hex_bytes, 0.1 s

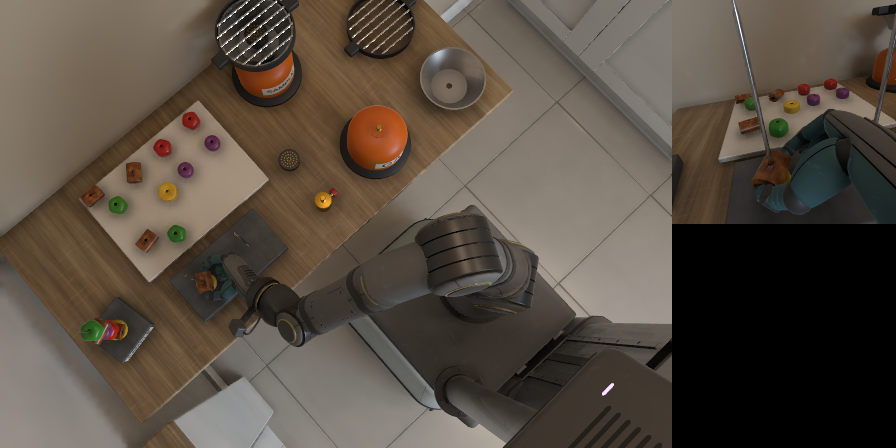R -225 1033 69, -77 62 -16, -21 0 98, 20, tips 13 15 104, 12 57 105, 6 38 53. Base. Camera 1084, 0 99 16, 100 0 0

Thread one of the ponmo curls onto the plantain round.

800800800800800800EF67FE7D280C7F6831812800800800800800800
